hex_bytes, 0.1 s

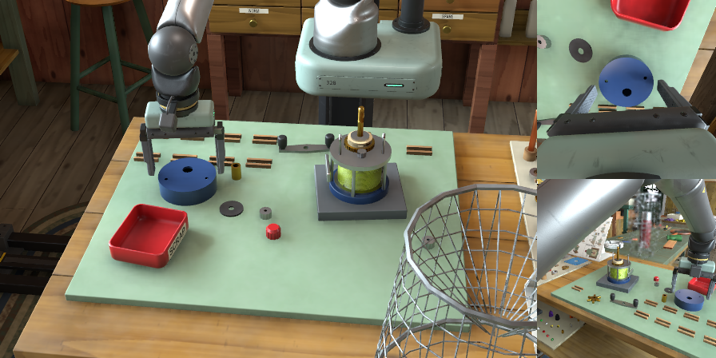R -169 793 1120, 0 100 0, -100 0 -1, 110. Base. Camera 855, -2 59 80, 100 3 0

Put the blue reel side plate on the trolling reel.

7FE802864800800800000800800800
